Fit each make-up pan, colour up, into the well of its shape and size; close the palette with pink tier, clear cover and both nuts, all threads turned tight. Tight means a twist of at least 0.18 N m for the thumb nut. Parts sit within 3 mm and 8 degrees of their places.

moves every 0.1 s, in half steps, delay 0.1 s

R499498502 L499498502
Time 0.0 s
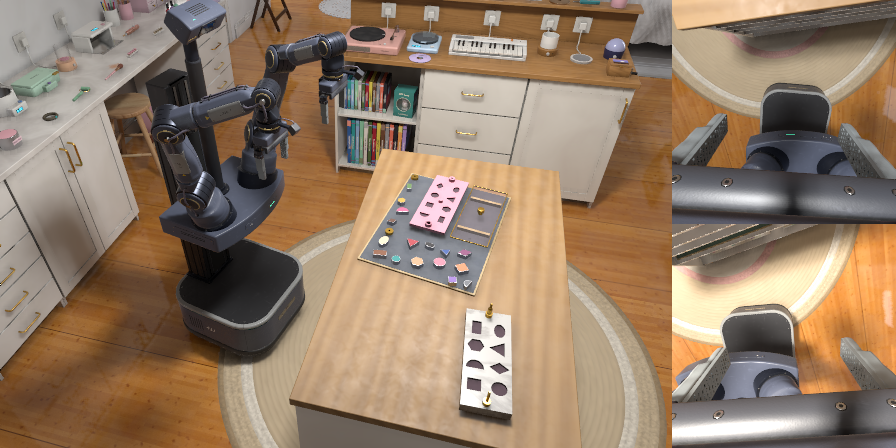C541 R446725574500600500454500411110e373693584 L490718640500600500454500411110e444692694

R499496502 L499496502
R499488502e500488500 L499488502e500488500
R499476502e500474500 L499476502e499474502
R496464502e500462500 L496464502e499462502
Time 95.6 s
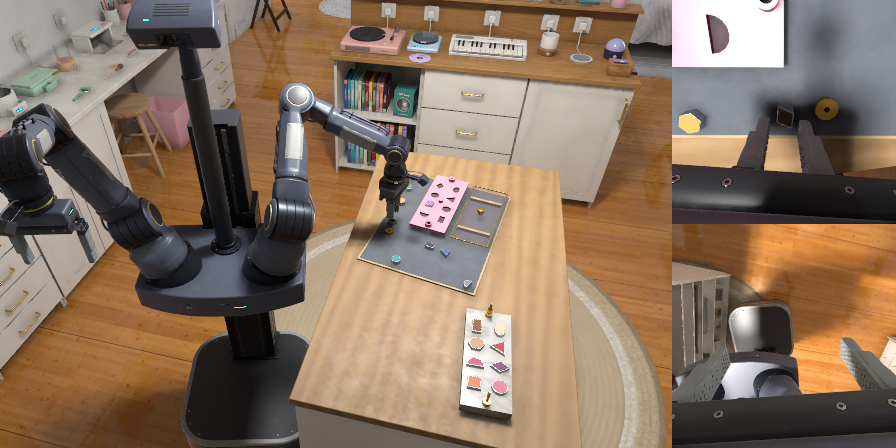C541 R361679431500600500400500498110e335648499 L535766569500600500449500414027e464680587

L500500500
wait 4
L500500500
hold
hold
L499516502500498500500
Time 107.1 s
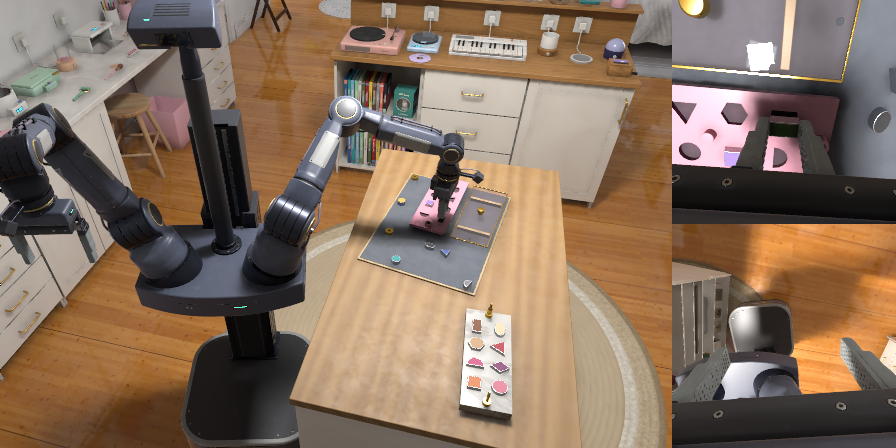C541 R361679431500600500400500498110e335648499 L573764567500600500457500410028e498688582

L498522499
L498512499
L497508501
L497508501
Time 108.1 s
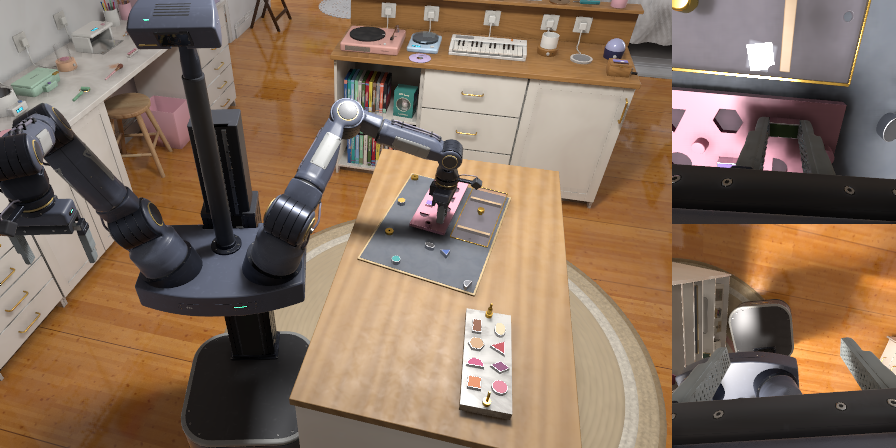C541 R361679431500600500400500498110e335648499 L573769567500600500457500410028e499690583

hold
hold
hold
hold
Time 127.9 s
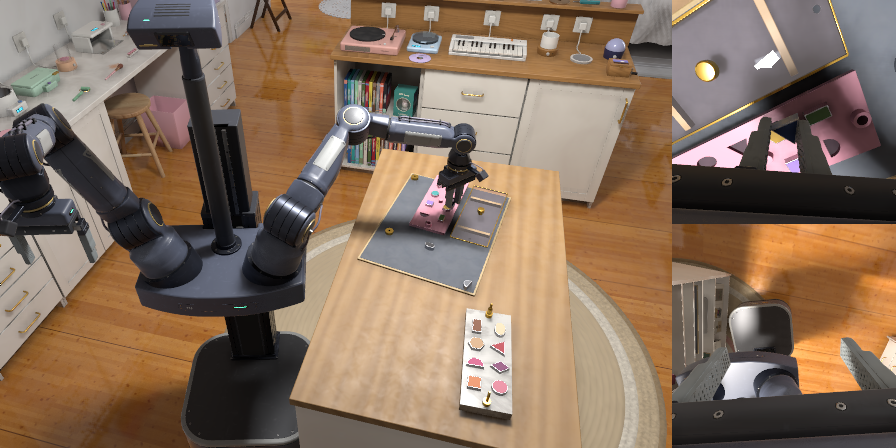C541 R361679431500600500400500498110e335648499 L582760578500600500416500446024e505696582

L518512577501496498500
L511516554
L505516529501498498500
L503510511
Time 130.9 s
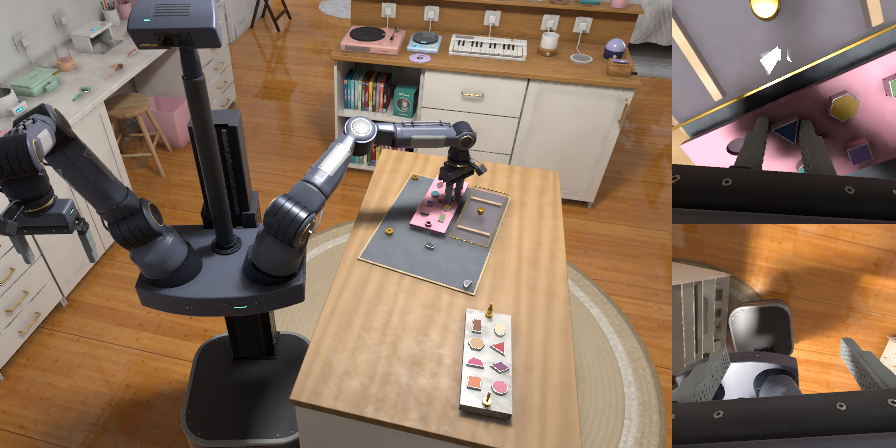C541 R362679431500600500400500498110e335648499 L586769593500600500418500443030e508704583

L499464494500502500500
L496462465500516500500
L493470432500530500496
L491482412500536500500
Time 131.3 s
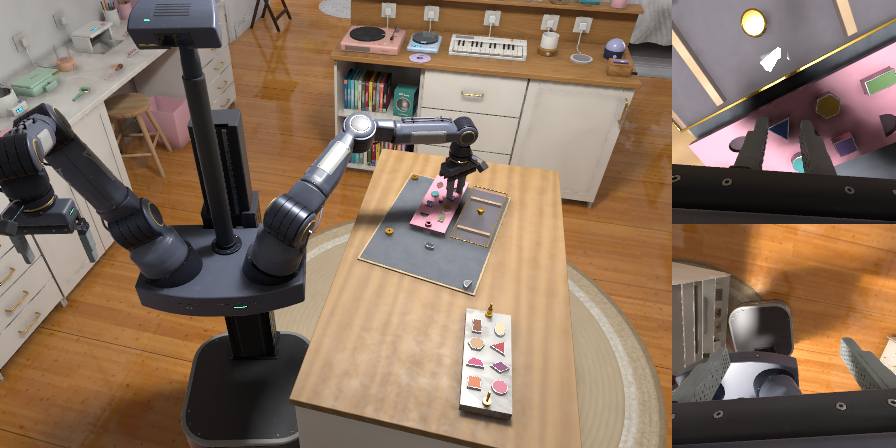C541 R361679431500600500400500498110e335648499 L585763585500600500412500453030e507699582

L490488409500538500500
L491492405500540500500e504488493
L491492405500540500500e507494493
L491496408500538500500
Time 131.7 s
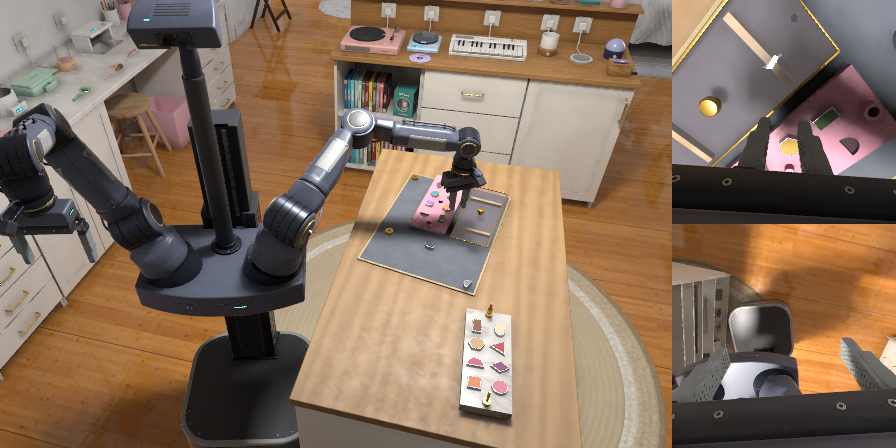C541 R361679431500600500400500498110e335648499 L584761563500600501401500484026e507696581

L493496406500538500500
L493498409499538502500
L493498406497540501500
L491500405498540499500
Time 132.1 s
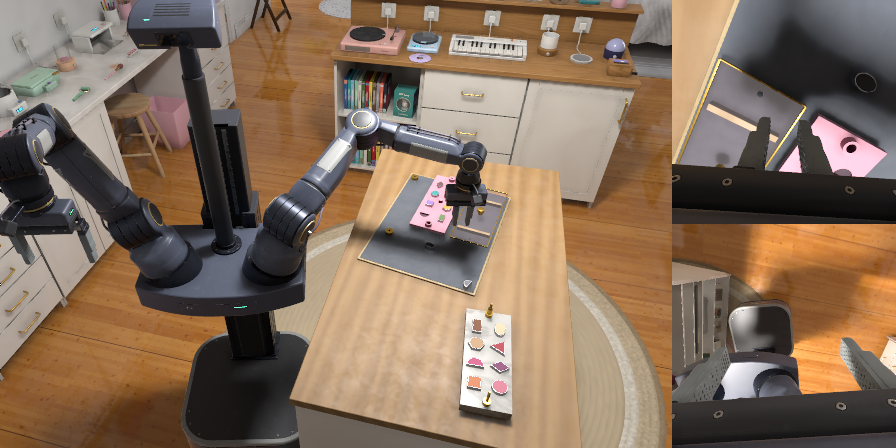C541 R361679431500600500400500498110e335648499 L583761546500600500400500508026e512695576

L490500407500538500500
L491500408500538500500
L493502406500538500500
L490504407500538500500e537514467
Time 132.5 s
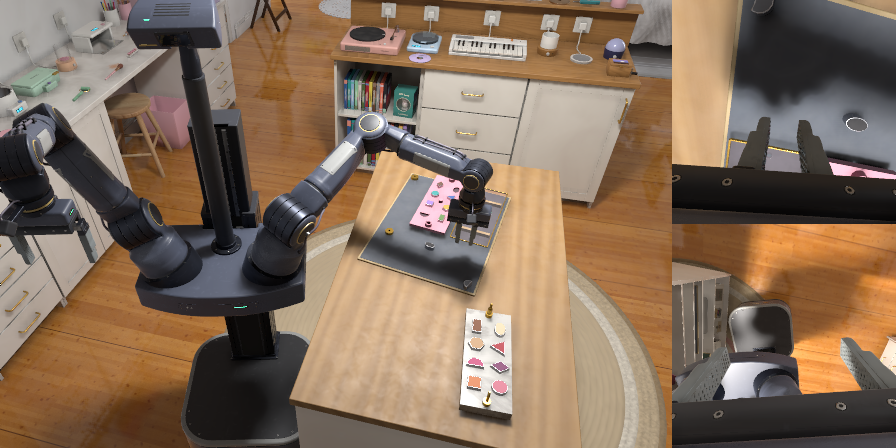C541 R361679431500600500400500498110e335648499 L582761525500600500407500537026e518695570

L490506409499538502500
L492510410497540501500
L492514418498536499500
L493518439500526500500
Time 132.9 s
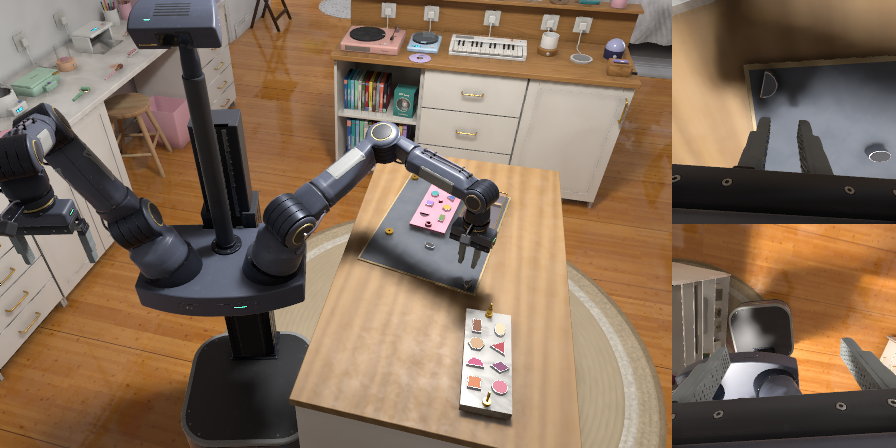C541 R362679431500600500400500498110e335647499 L581764506500600500421500561026e526698562

L495518462500516500500
L498512485
hold
hold
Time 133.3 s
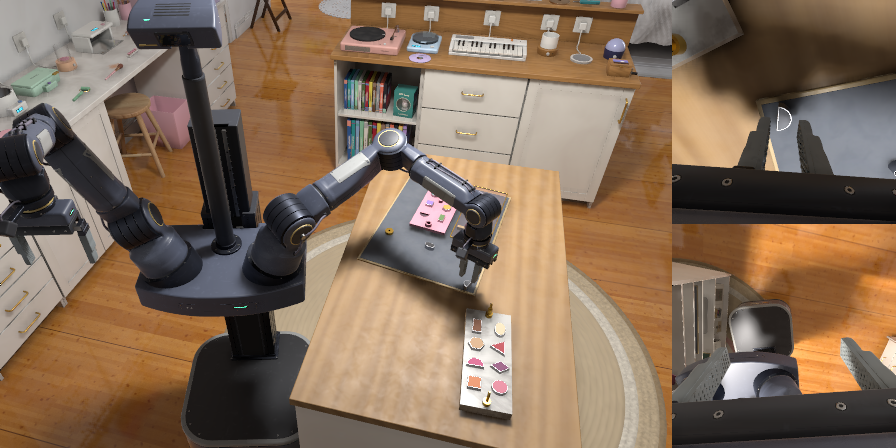C541 R362679431500600500400500498110e335647499 L581767501500600500425500567026e529700559

hold
hold
hold
L498498503
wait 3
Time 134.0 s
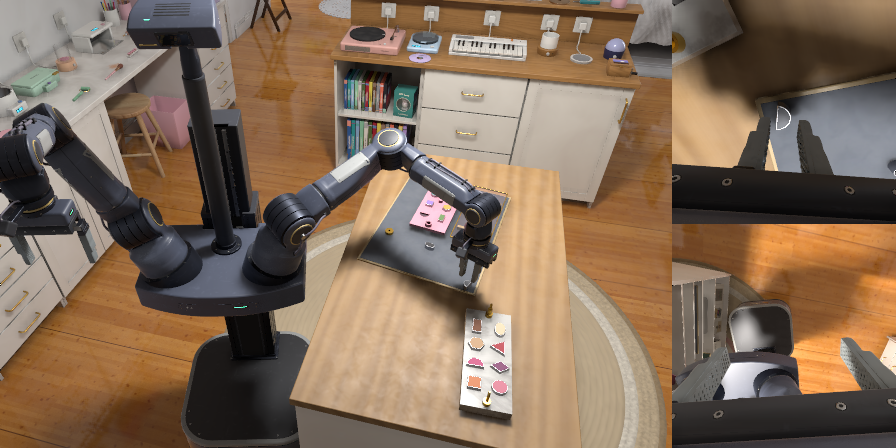C541 R362679431500600500400500498110e335648499 L581767501500600500425500566026e529700560

L497514501500504500500
L497530501500508500500
L498532499
L498522499
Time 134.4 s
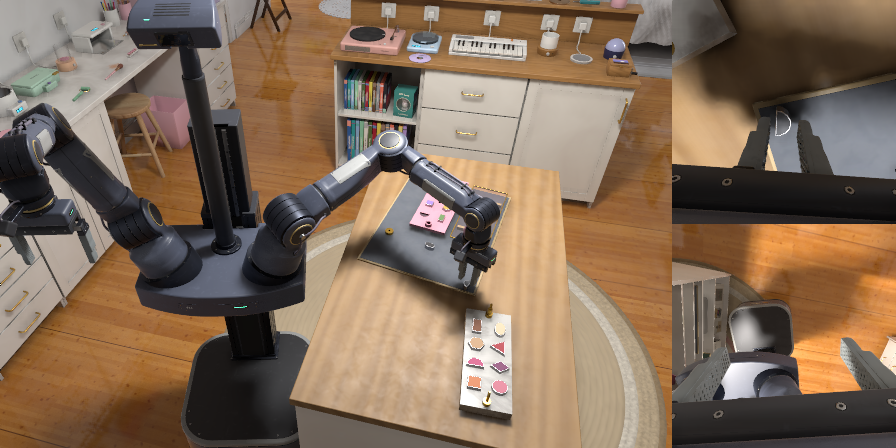C541 R362679431500600500400500498110e335648499 L581772501499600500428499569026e530703560

L497510501
hold
hold
L499498502500500500474
hold
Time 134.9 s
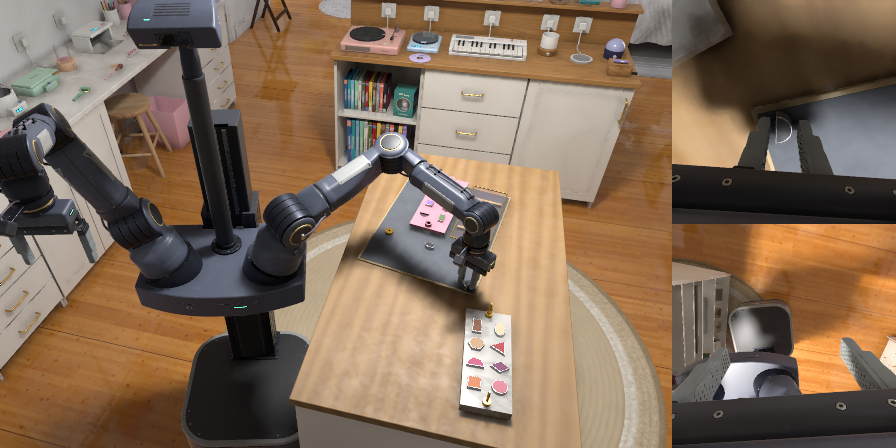C541 R362679431500600500400500498110e335648499 L581773501499600500428500569026e530704560

hold
hold
L497498501
hold
L497494501
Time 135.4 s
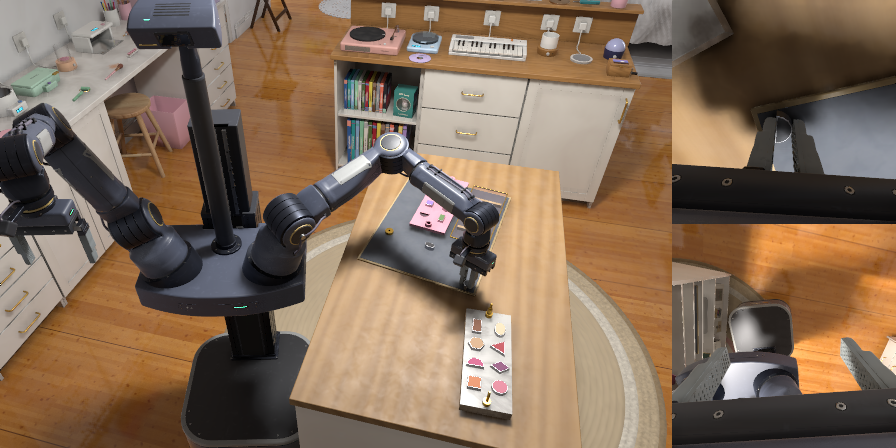C541 R362679431500600500400500498110e335648499 L581773501499600500428499569015e530704560

L497476501
L498458503501498498500
L494456517501484498500
L489464533498470499500
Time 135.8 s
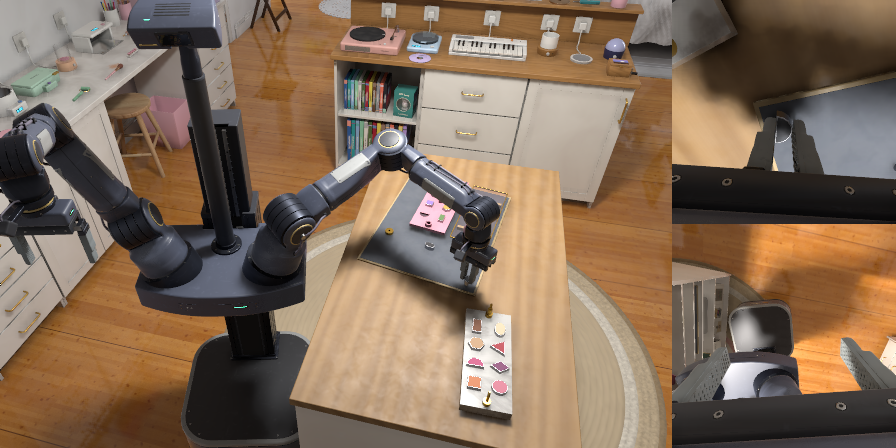C541 R362679431500600500400500498110e335647499 L580767502500600501425500566015e528699560

L486474545497464501500e471482531
L486480550499464502500e471486531
L484486552502462501500e469484530
L484488549500462500500
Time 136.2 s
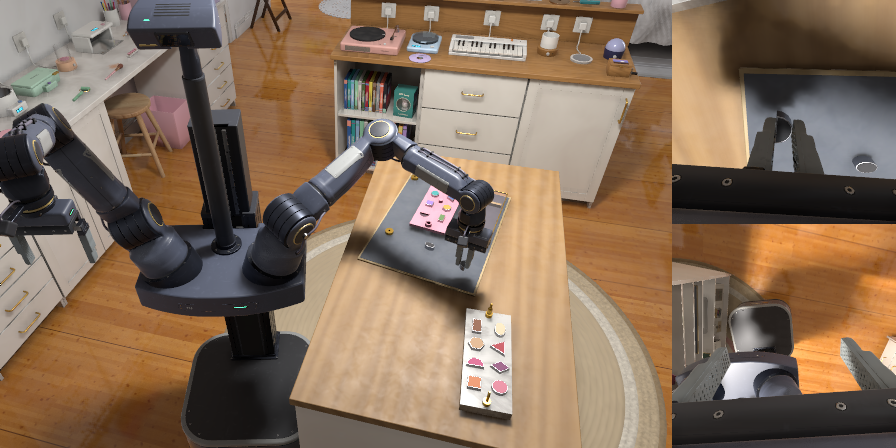C541 R362679431500600500400500498110e335648499 L577762512500600500410500543015e522695567

L484490552500462500500
L486490550500464500500
L484490552500462500500
L485492554500462500500
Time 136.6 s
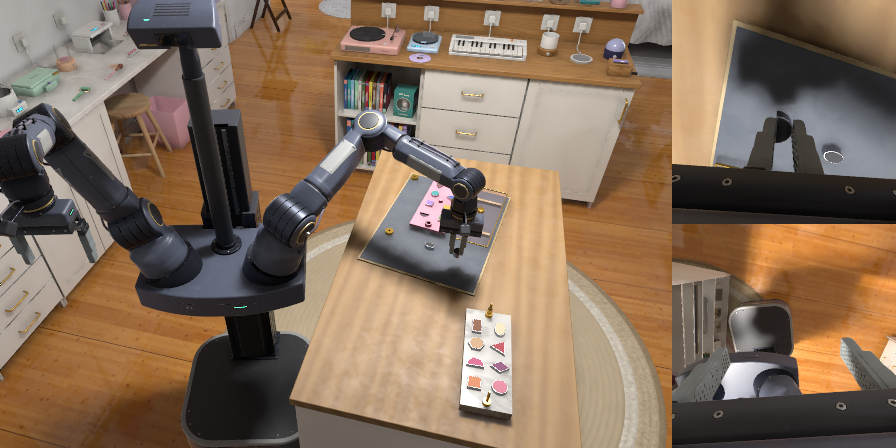C541 R362679431500600500400500498110e335648499 L574761523500600500401500516015e514691572

L484494552500462500500
L486496550500464500500
L484496552502464501500
L484496552500462500500
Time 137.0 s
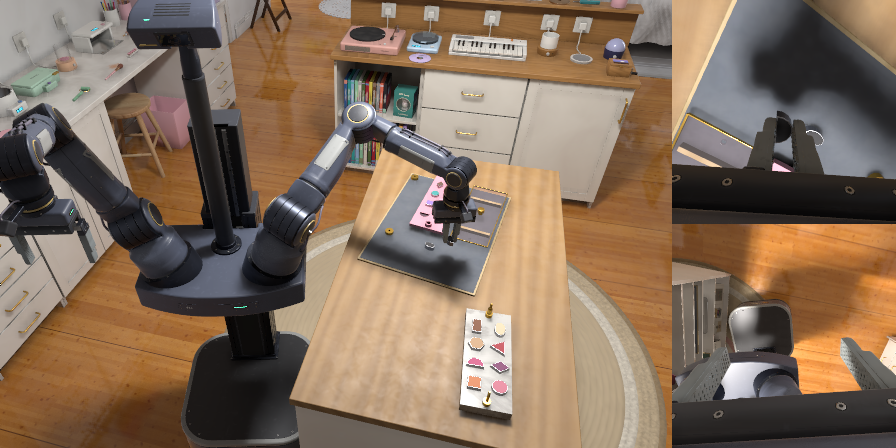C541 R361679431500600500400500498110e335648499 L571760534500600500401500488015e507688576

L486496550500462500500e468494520
L484496552500462500500
L486498550500464500500
L484500552500464500500
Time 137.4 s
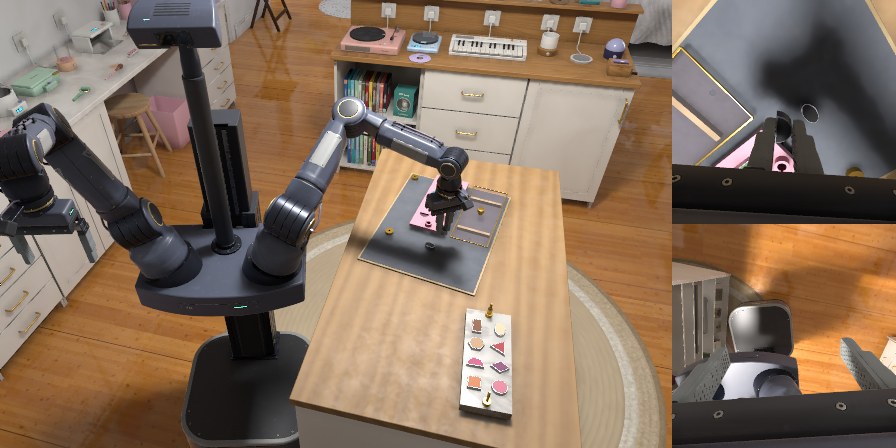C541 R361679431500600500400500498110e335647499 L568759545500600500408500461015e500686580

L484500552500464500500
L484500552500462500500
L486500550500462500500
L486500553500462500500
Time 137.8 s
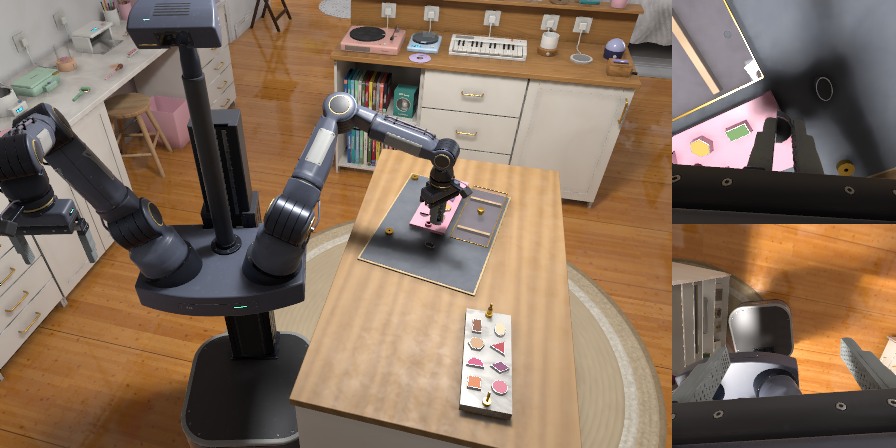C541 R361679431500600500400500498110e335647499 L565760556500600500422500437015e493684582

L486502550500464500500
L486504550500462500500
L484506552500462500500
L485508547500464500500e479504511
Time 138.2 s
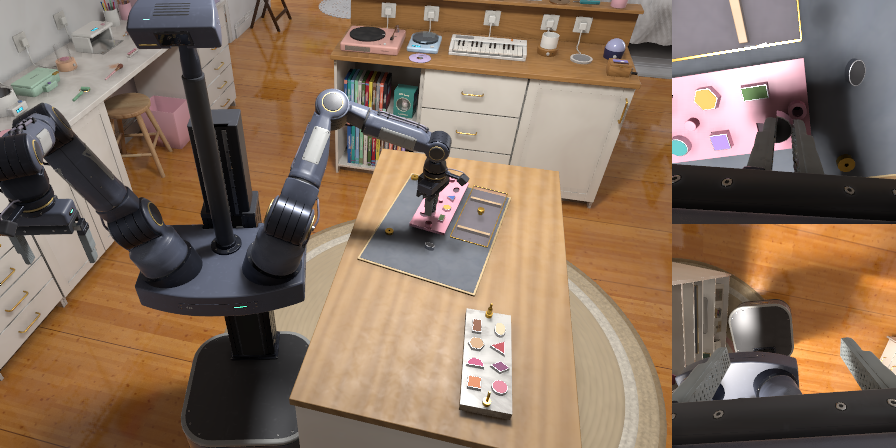C541 R361679431500600500400500498110e335647499 L562761567500600500443500418015e488683584

L488514538502470501500
L492516528502478501500
L496510514500490500500
hold
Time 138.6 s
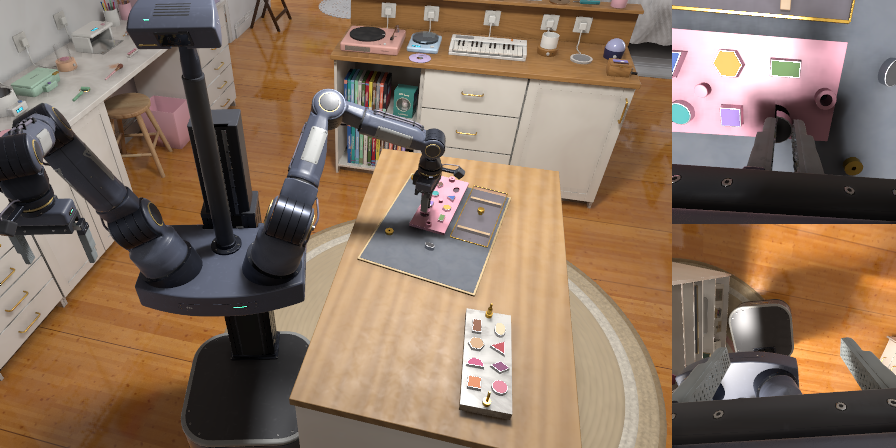C541 R361679431500600500400500498110e335648499 L560764573500600500457500410015e486684585

L498500499
hold
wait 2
L501498498
hold
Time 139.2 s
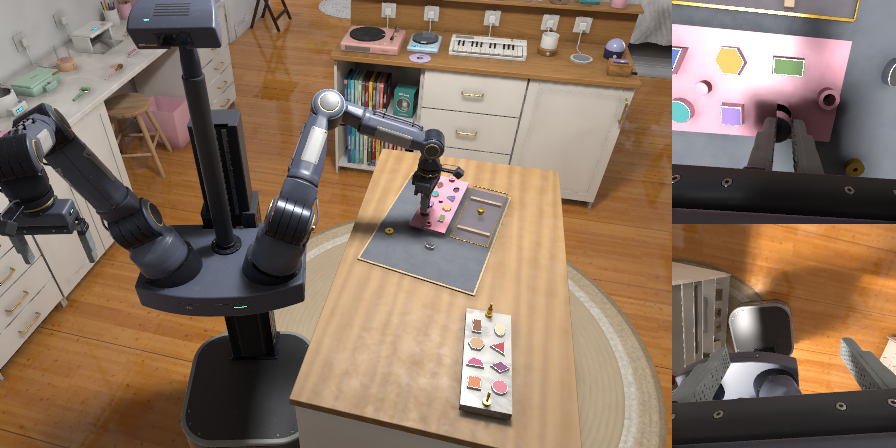C541 R361679431500600500400500498110e335648499 L560764573500600500457500410015e486684585

hold
L498500499
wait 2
L498510499
L497522501
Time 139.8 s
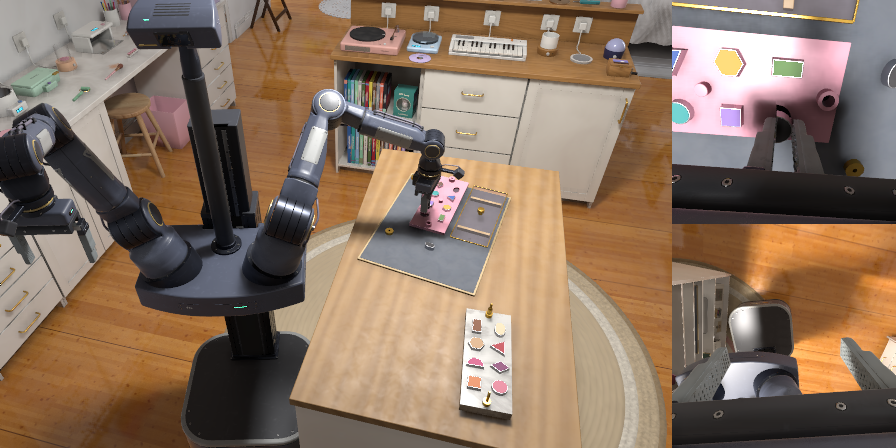C541 R361679431500600500400500498110e335648499 L560764573500600500457500410015e486684585

L499522502
L499512502
L500508500
L498510499
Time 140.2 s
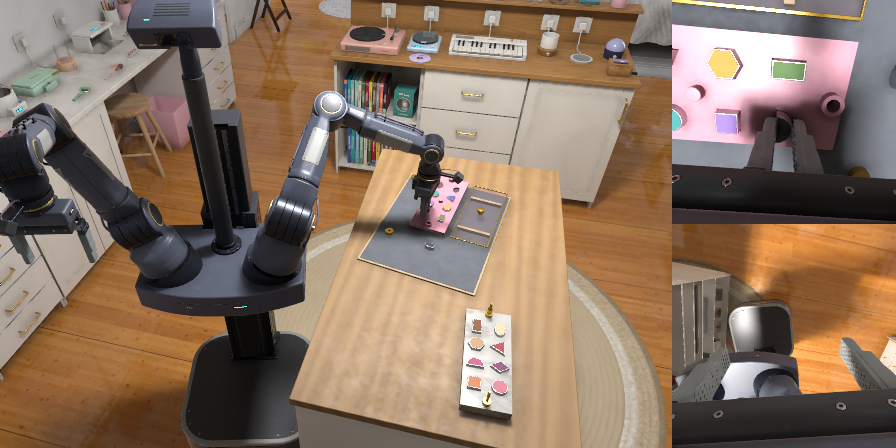C541 R361679431500600500400500498110e335648499 L560768573500600500457500410015e487686586

hold
hold
L498502499500498500510
L498502499500498500506
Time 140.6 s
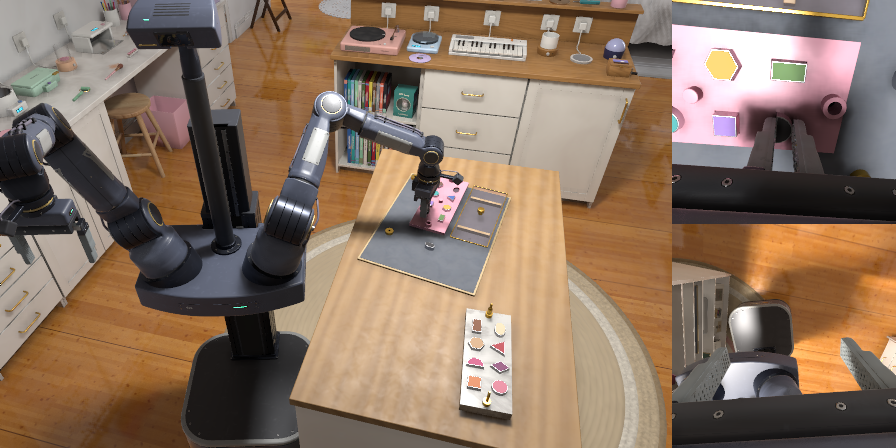C541 R361679431500600500400500498110e335648499 L560769573500600500458500409015e487686586

L498502499500500500500
hold
hold
hold
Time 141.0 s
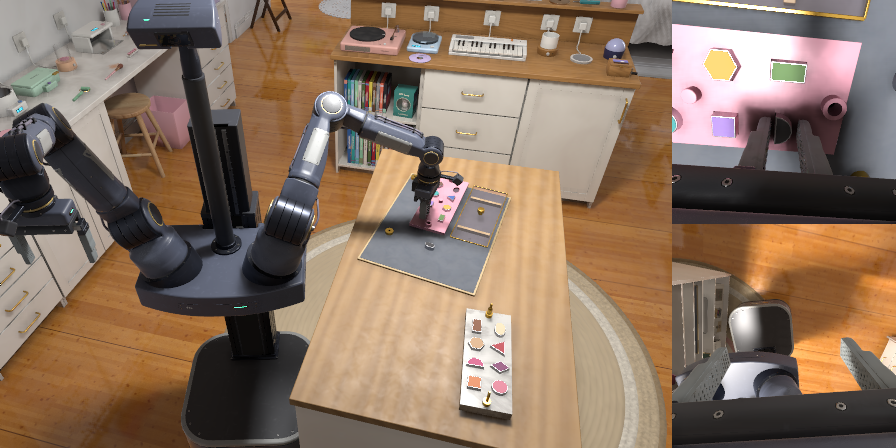C541 R361679431500600500400500498110e335648499 L560770573500600500457500410021e487686586

L499494502
L499480502
L499464494500500500508
L498458461500498500500
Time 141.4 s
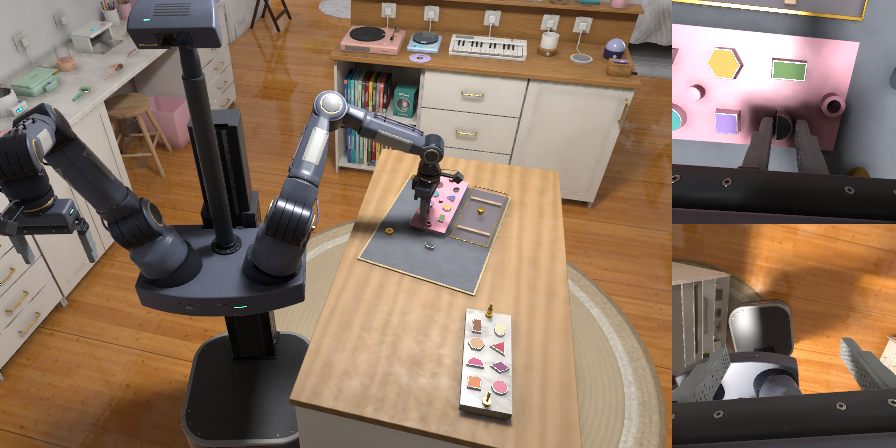C541 R361679431500600500400500498110e335648499 L560766572500600500457500410021e486684585

L499464429
L498480405500498500500
L499494396500496500500e530480471
L498508400500496500500e535490474
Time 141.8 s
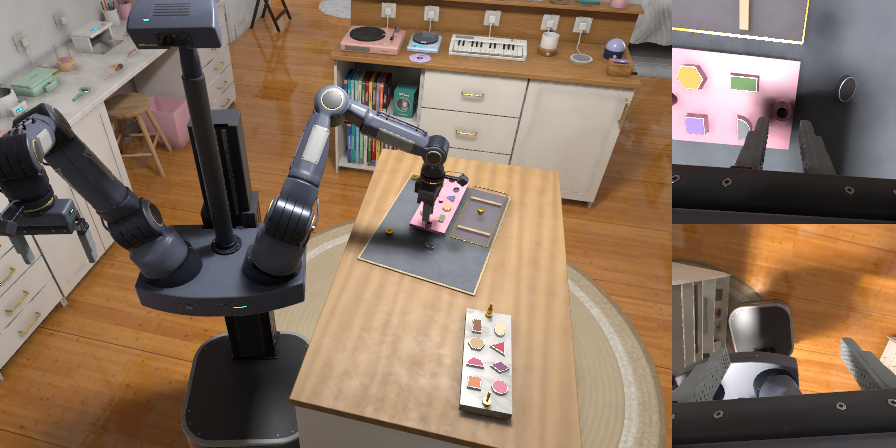C541 R361679431500600500400500498110e335648499 L560761551500600500460500408029e490678579

L498518412
L499524438500498500500
L498524468
L498516487
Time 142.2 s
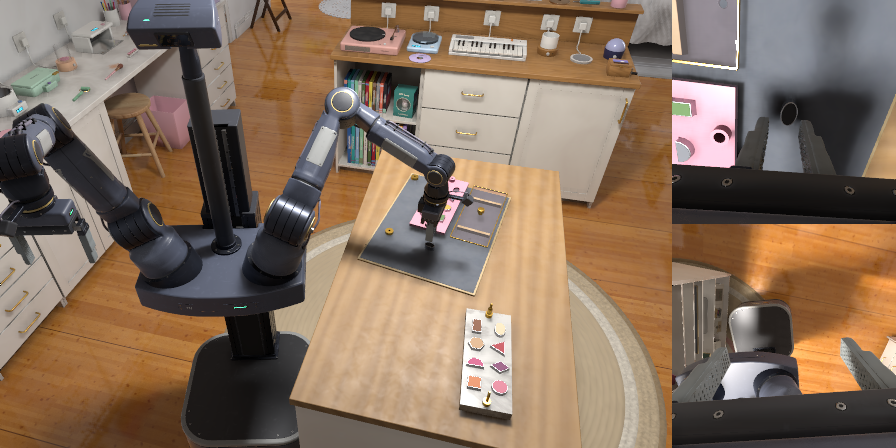C541 R361679431500600500400500498110e335648499 L561766540500600501461501408029e497678575

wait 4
L499498502
hold
L499498502
hold
hold
L499516502500502500500
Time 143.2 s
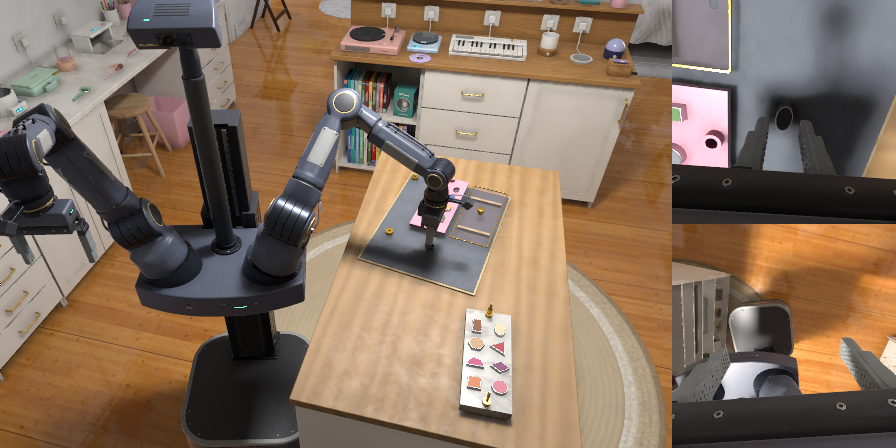C541 R361679431500600500400500498110e335648499 L561767540500600500461500408029e498678575

L499532502500504500500
L498532499
L498522499
L497510501
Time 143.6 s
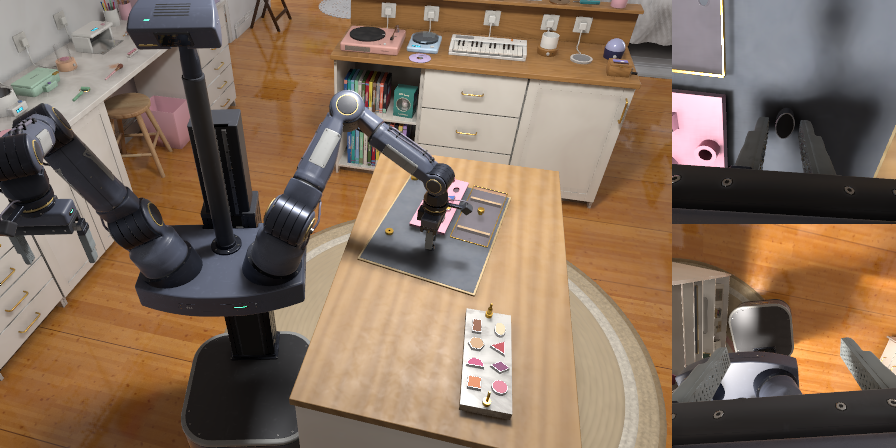C541 R361679431500600500400500498110e335648499 L561772540500600500459500409029e500681576

hold
hold
L500498500500500500471
hold
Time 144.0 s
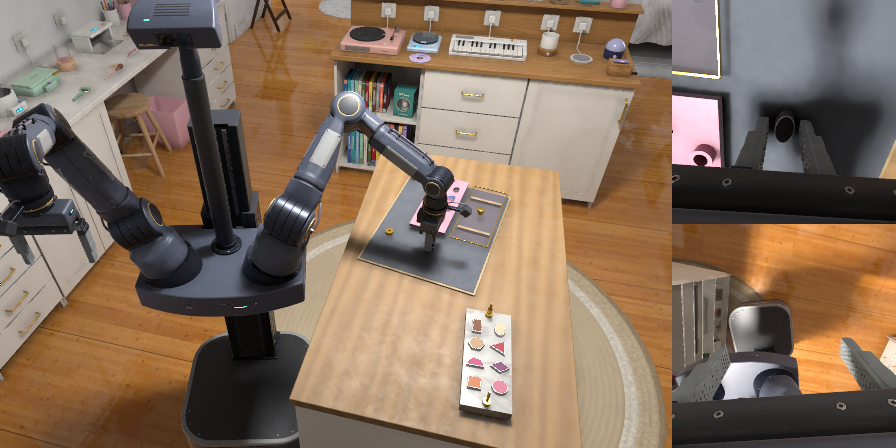C541 R361679431500600500400500498110e335648499 L561773540500600500459500409029e500681576

hold
L497500501
hold
hold
L498496499
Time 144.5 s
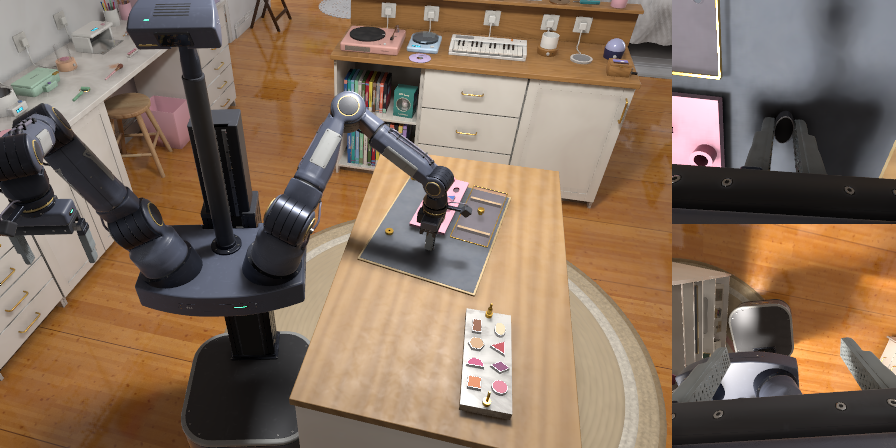C541 R361679431500600500400500498110e335648499 L561773540500600500459500409018e500681576

L498478499
L501458503498504499500
L510452522498516499500
L517462541500530500500
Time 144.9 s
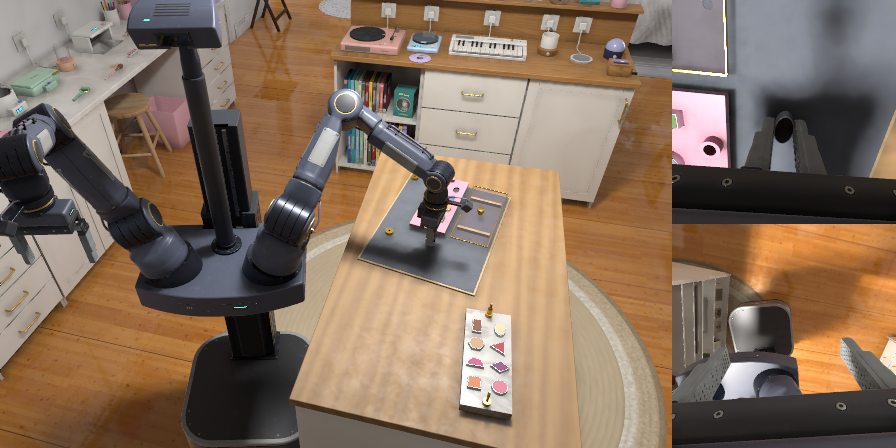C541 R361679431500600500400500498110e335648499 L561766542500600500455500411018e497679576

L524472553500536500500
L528480557500538500500e498528522
L527486559502538501500e501532522
L526488556502536501500
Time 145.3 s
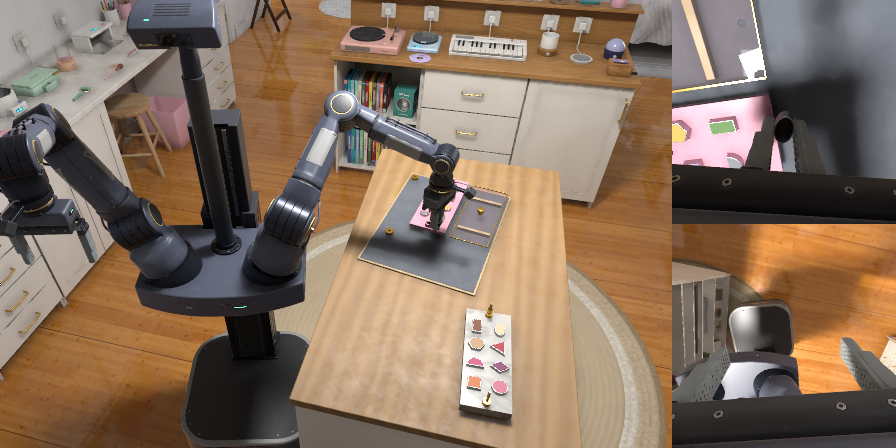C541 R361679431500600500400500498110e335648499 L567762554500600500432499427018e496684581

L528490557501536498500
L528492557501538498500
L527494559500538500500
L529494560500538500500
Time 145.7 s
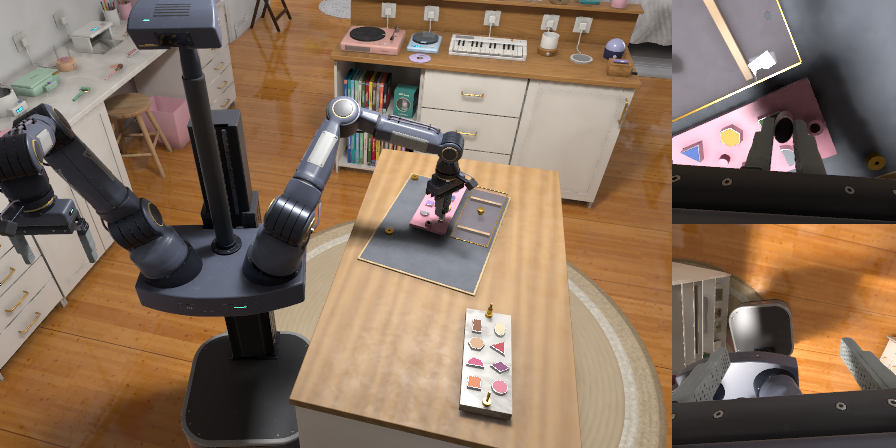C541 R361679431500600500400500498110e335648499 L573760566500600500415500448018e497690584

L529496560501538498500
L526496556501538498500
L528496557500538500500
L527498559500538500500
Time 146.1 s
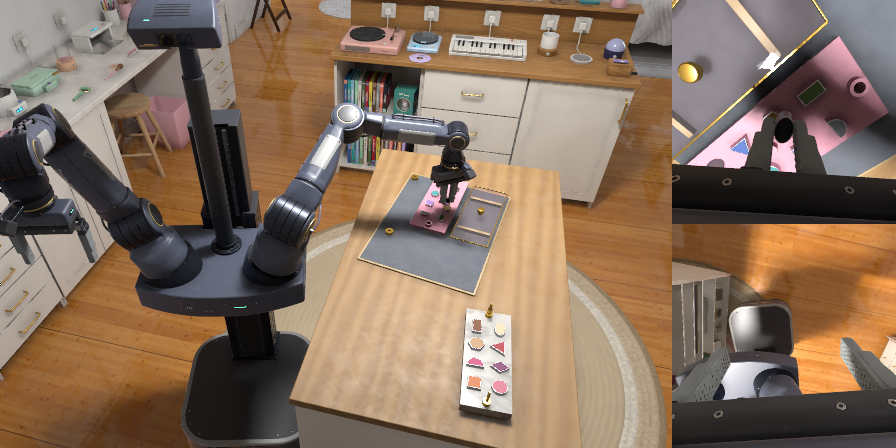C541 R361679431500600500400500498110e335648499 L579759579500600499403500474018e501696584

L527500559503538499500
L527502559501538498500
L528502557501536498500
L528504557501536498500
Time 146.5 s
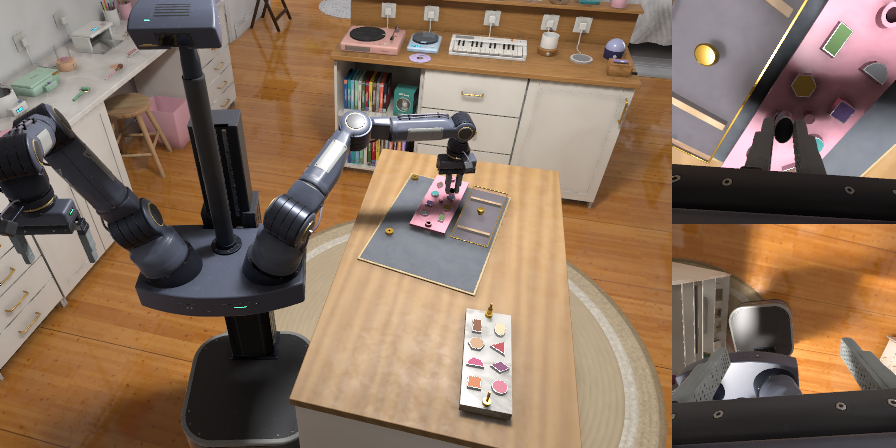C541 R361679431500600500400500498110e335648499 L585760592500600499400500501018e507702583

L528506557503538499500
L526508556501538498500
L519514542501528498500
L513516529500520500500
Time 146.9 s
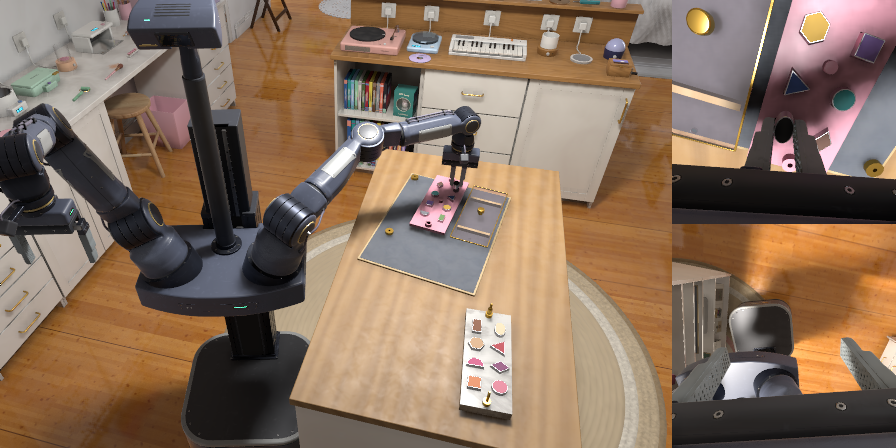C541 R362679431500600500400500498110e335648499 L590762603500600499403501526018e515708579

L505510515502512501500
hold
hold
L498498499
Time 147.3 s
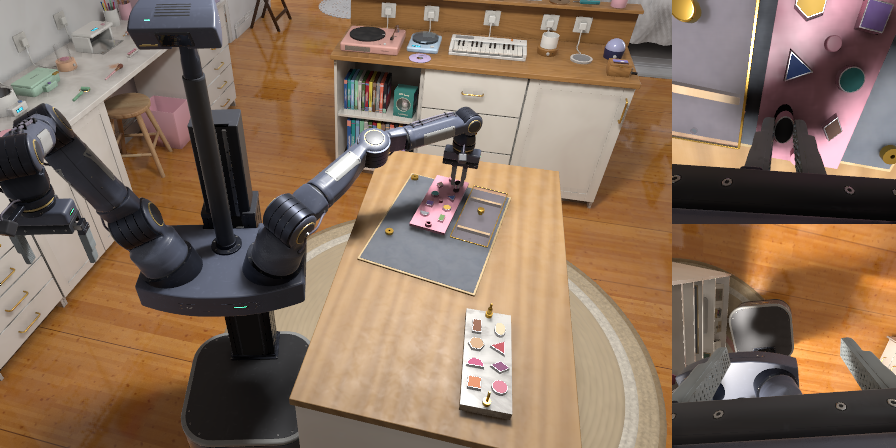C541 R361679431500600500400500498110e335648499 L591764605500600500405500531018e518710577

hold
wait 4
L498510496
L498520496500502500500
L497520498
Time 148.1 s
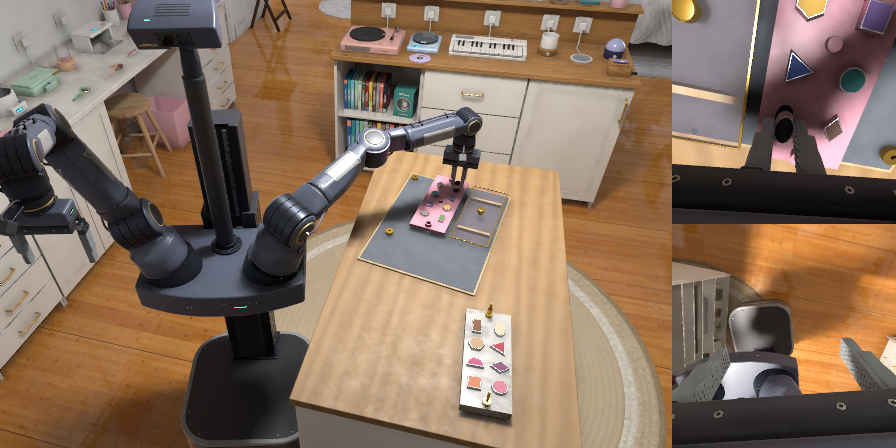C541 R361679431500600500400500498110e335648499 L591766605500600500405500531018e517711578

L498512499
L498508499
L498510499
hold
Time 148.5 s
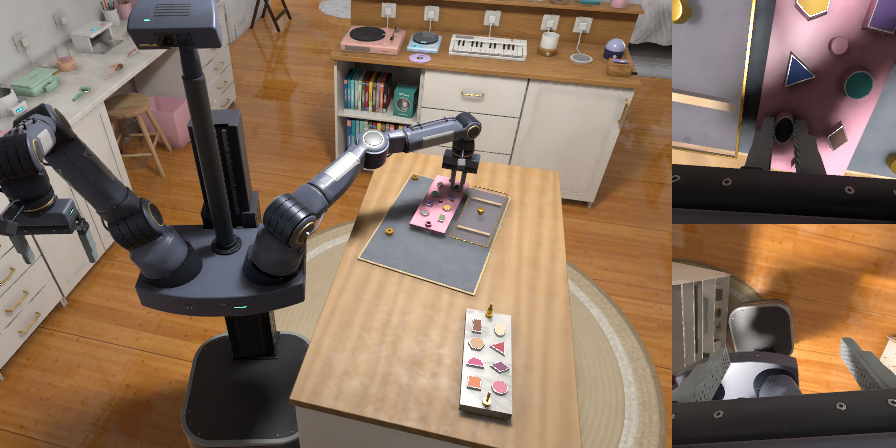C541 R362679431500600500400500498110e335648499 L591769605500600500405500532018e517712578

hold
L498500499500500500510
L498500499500500500506
hold
hold
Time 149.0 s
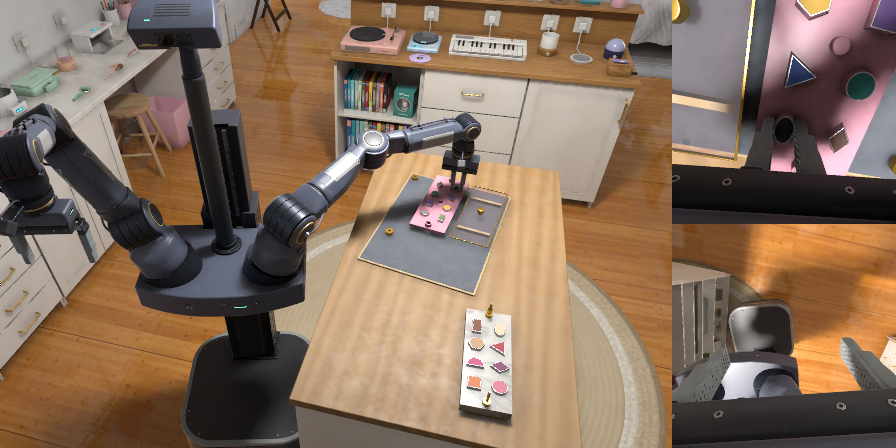C541 R361679431500600500400500498110e335648499 L591769604500600500405500532026e517713578

L498496499
L498480499
L498464499500498500505
L495464497501484498500
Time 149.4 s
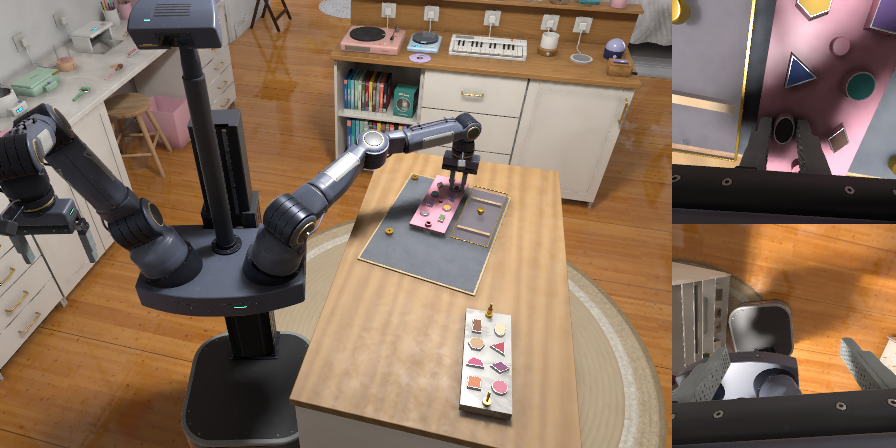C541 R362679431500600500400500498110e335648499 L591767604500600500405500532024e517711578

L493476493501470498500
L490482494500464500500
L489484491500462500500
L487486490500462500500
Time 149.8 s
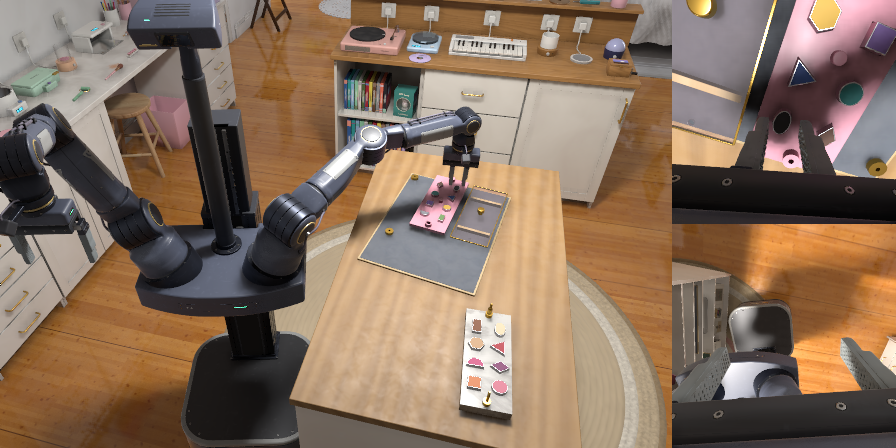C541 R361679431500600500400500498110e335648499 L590762603500600500401500511029e515707579

L486488489498462499500
L485490486498462499500
L485490486500462500500
L485492486500462500500
